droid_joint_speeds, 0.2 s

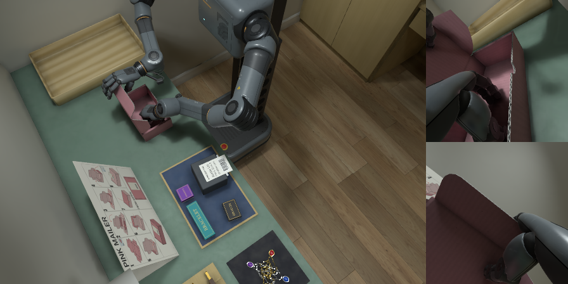R joints 39 48 -74 112 -38 -71 102, 588 -59 967, 73 1 -68, 68 0 73, 41, tips 17 18 124, 26 75 124, 6 75 124, -15 76 121. L joints 67 56 -104 112 35 -22 43, 485 35 799, 1 0 -100, -50 87 0, 54, tips 17 -12 123, 27 -83 125, 6 -82 124, -13 -40 67. Torso joints 666. Base. Camera 685 800 2063, -25 -37 -90, -82 57 -1

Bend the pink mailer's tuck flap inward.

[-0.01, 0.03, 0.02, 0.10, -0.01, -0.03, -0.03, 0.58, 0.000, 0.007, -0.001, -0.001, -0.005, 0.005, 0.000, 0.000, 0.000, 0.000, 0.000, 0.000, 0.13, 0.06, -0.02, 0.14, 0.09, -0.09, -0.02, 0.51, 0.000, 0.000, 0.000, 0.000, 0.000, 0.000, 0.000, 0.000, 0.000, 0.000, 0.000, 0.000, 0.000, 0.000, 0.000, 0.00]
